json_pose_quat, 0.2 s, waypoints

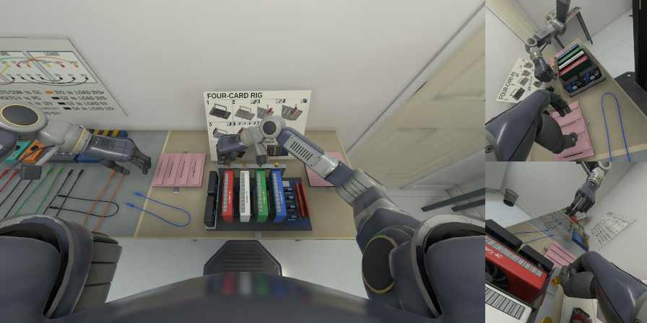R 441 74 122, 0 25 -97, 1 97 25, 0, tips 33 66 102, 20 42 63, 5 40 64, -10 37 59, -22 37 55. L 351 335 208, 0 0 -100, -17 98 0, 39, tips 15 -20 124, 23 -73 125, 7 -74 125, -10 -40 66, -21 -39 59. Base. Head 0 57. Camera 104 3 646, 54 0 -84, 0 -100 0
{"right": {"position": [0.441, 0.074, 0.122], "rotation": [0.002, 0.003, 0.992, 0.128], "gripper": 0.000, "thumb": [0.033, 0.066, 0.102], "index": [0.020, 0.042, 0.063], "middle": [0.005, 0.040, 0.064], "ring": [-0.010, 0.037, 0.059], "little": [-0.022, 0.037, 0.055]}, "left": {"position": [0.351, 0.335, 0.208], "rotation": [0.001, -0.088, 0.996, 0.000], "gripper": 0.039, "thumb": [0.015, -0.020, 0.124], "index": [0.023, -0.073, 0.125], "middle": [0.007, -0.074, 0.125], "ring": [-0.010, -0.040, 0.066], "little": [-0.021, -0.039, 0.059]}, "base": [0.000, 0.000, 0.000], "head": [-0.001, 0.999]}

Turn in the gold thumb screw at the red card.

{"right": {"position": [0.436, 0.044, 0.122], "rotation": [0.001, -0.002, 0.991, 0.131], "thumb": [0.035, 0.066, 0.102], "ring": [-0.010, 0.038, 0.060]}, "left": {"position": [0.351, 0.333, 0.208], "middle": [0.007, -0.073, 0.125], "little": [-0.021, -0.039, 0.060]}, "head": [-0.003, 0.998]}
